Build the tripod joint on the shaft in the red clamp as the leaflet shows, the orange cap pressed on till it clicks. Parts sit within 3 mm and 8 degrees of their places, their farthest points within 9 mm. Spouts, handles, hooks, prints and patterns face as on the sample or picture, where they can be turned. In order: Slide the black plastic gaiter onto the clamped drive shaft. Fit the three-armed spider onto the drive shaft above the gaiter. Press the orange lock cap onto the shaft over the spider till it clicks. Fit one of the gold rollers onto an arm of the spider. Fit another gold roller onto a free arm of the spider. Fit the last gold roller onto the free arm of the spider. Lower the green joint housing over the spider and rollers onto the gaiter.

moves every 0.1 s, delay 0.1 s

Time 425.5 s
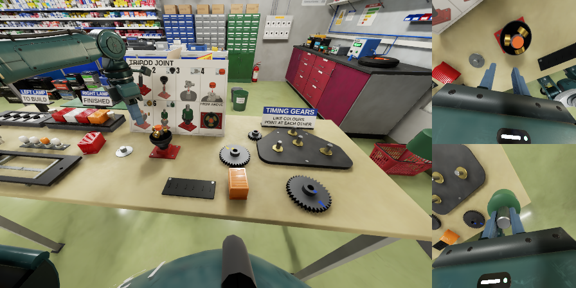C539 R635547317500600500588500452025e629519247 L434563361501600501569500427035e395515296

hold
hold
hold
B502502502
B507507508
B515515517
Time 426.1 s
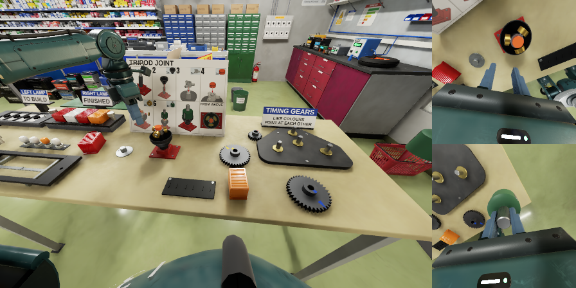C539 R635548317500600500588500452025e629519247 L434563361501600501569500427035e394515296

B522523525
B527529531
B530532535
B531533537
B530533536
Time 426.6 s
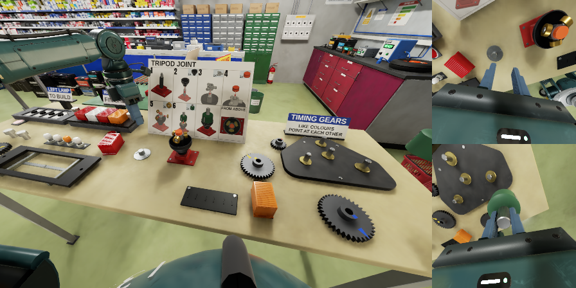C539 R635548317500600500588500452025e629519247 L434563361501600501569500427035e394515296

B528530534
B524525528
B518519521
B511512513
hold
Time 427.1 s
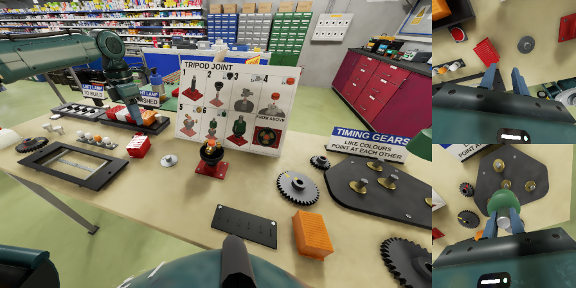C539 R635548317500600500588500452025e630519246 L434564361501600501569500427035e395515295

hold
hold
hold
hold
hold
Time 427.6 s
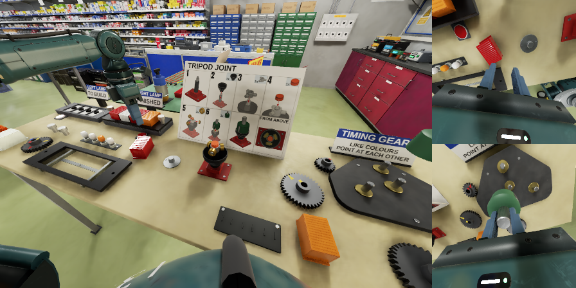C539 R635548317500600500588500452025e629519247 L434563361501600501569500427035e394515296

hold
hold
hold
R483497502
R465497505500499500500
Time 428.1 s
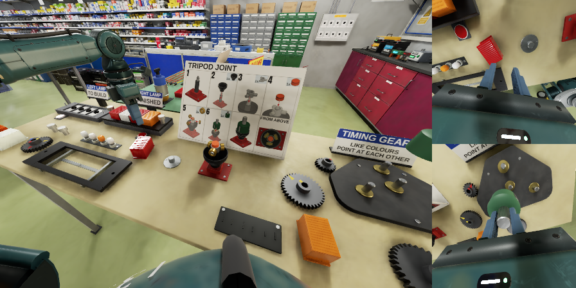C539 R635548317500600500588500452025e629519247 L434563361501600501569500427035e394515296

R447496509500497500500
R435497511500497500500e492489514
R429497511500497500500e489486518
R429497511500498500500e485483522
R428497511500498500500e481482527
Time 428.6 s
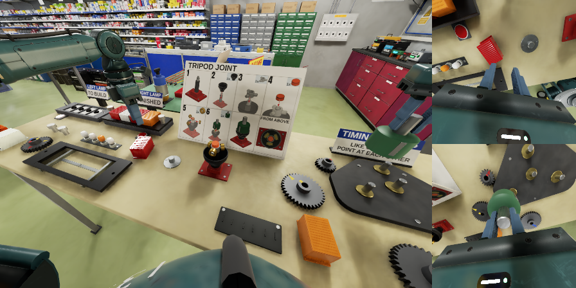C539 R607548322500600500590500456025e626515253 L434563361501600501569500427035e394515296

R428497511500497500500e477482530
R428497512500497501500e473482532
R429497512500498501500e469482532
R428498512501497500500e464483534
R428499512501497500500e459485534
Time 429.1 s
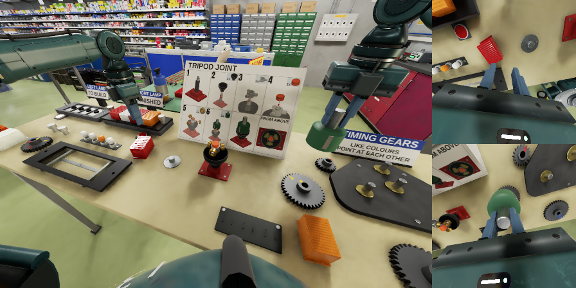C539 R570548328500600500592500460025e613506269 L434563361501600501569500427035e394515296

R429499512500498500500e455488533
R429499512500498500500e450490531
R429501512501497500500e447493529
R429502512501497501500e444497526
R431504512500498501500e441500523
